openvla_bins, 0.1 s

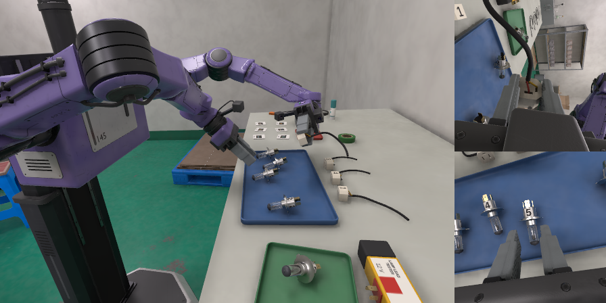R 64 16 733, 71 66 24, -12 45 -88, 28. L 206 -41 685, -29 58 -76, -43 -79 -44, 29. Camera 382, -7 -92 -38

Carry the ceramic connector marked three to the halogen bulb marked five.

129 131 129 128 125 131 77 128 128 128 128 128 128 4
